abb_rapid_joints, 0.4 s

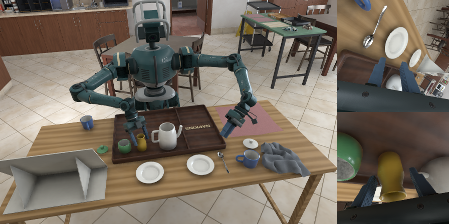R joints 80 47 -89 111 -112 65 34, 498 -134 66, 36 24 -90, -54 84 1, 66. L joints 105 48 -125 65 -25 53 15, 618 277 135, 30 -64 -71, 31 -64 71, 30. Torso joints 356. Base. Camera 1436 -107 863, -82 11 -56, 16 99 -4
T_ROB_R: MoveAbsJ [80.4,47.3,-88.9,110.6,-111.9,64.8,34.0], vmax, fine, tool0;
T_ROB_R: g_MoveTo 66.1;
T_ROB_L: MoveAbsJ [105.4,47.6,-124.9,64.6,-24.7,53.3,15.3], vmax, fine, tool0;
T_ROB_L: g_MoveTo 30.2;
Set_torso [355.8];
Set_base [0.0,0.0,0.0];

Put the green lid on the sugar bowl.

T_ROB_R: MoveAbsJ [84.5,50.9,-85.6,116.1,-106.8,69.9,34.3], vmax, fine, tool0;
Set_base [-0.2,0.0,0.0];
